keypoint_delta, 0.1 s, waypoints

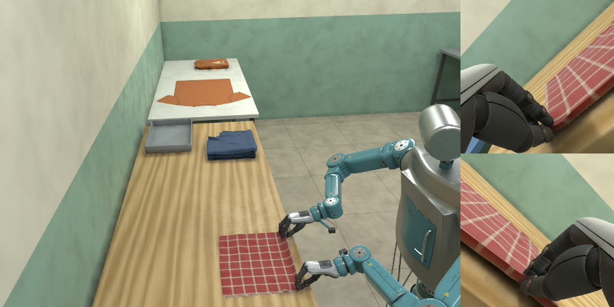R 196 996 1190, -53 85 -5, -84 -53 -7, 0, tips 15 40 126, 21 53 126, 4 51 126. L 217 996 933, -52 85 -4, 85 53 7, 0, tips 14 -40 124, 22 -52 126, 4 -51 126. Base. Camera 1018, -1 46 89, 100 2 0

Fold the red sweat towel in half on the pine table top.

R500498500504502500496497500t500502498i500501499m500505499 L501499500498500500498500500t502500499i499498500m500494500 B500500500
